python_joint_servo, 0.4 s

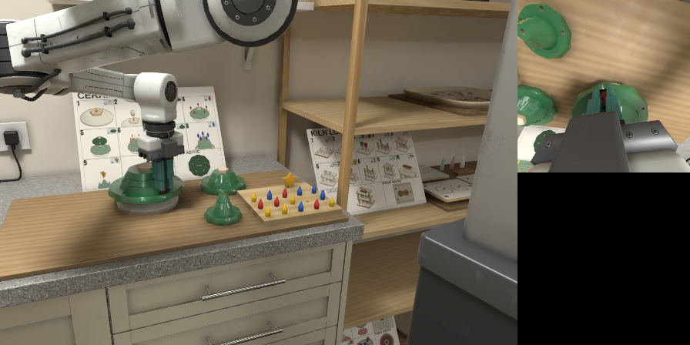R joints -54 78 107 104 -75 -76 115, 740 -3 89, 0 -1 -100, -21 98 -1, 12. Torso joints 593. Base. Camera -157 291 450, 80 -50 -34, -52 -85 2
arm.servo_j([-0.940, 1.368, 1.867, 1.808, -1.302, -1.331, 2.000])
arm.gripper.move(0.012)
torso.move(0.593)
base.move(0.000, 0.000, 0.000)

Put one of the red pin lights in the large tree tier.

arm.servo_j([-0.936, 1.355, 1.880, 1.796, -1.285, -1.323, 2.001])
arm.gripper.move(0.027)
